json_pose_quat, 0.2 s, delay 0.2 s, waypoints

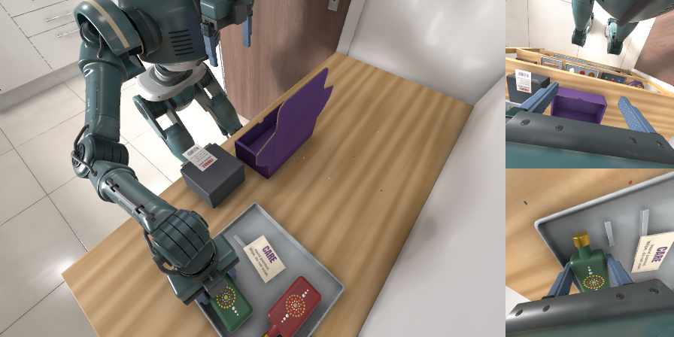R 613 -424 25, 20 -4 -98, 17 99 0, 58. L 291 -31 230, 0 0 -100, 0 100 0, 110. Base. Camera 712 -426 545, -37 42 -83, 75 66 -1
{"right": {"position": [0.613, -0.424, 0.025], "rotation": [0.102, 0.083, 0.991, -0.010], "gripper": 0.058}, "left": {"position": [0.291, -0.031, 0.230], "rotation": [0.001, 0.000, 1.000, 0.000], "gripper": 0.110}, "base": [0.000, 0.000, 0.000]}

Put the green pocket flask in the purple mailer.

{"right": {"position": [0.602, -0.416, 0.043], "rotation": [0.103, 0.082, 0.991, -0.010], "gripper": 0.047}, "left": {"position": [0.292, -0.031, 0.230]}}
